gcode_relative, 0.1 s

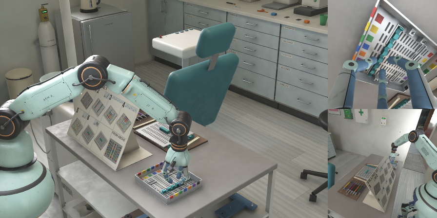R 427 -409 34, 0 11 -99, -1 99 11, 29, tips 0 -23 146, 20 11 147, -20 11 146. Base. Camera -466 -1467 1015, 56 70 -44, 77 -63 -3

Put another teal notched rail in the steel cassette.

G91 G1 X12.7 Y10.6 Z10.0 A-1.7 B-1.8 C0.0 S29.7
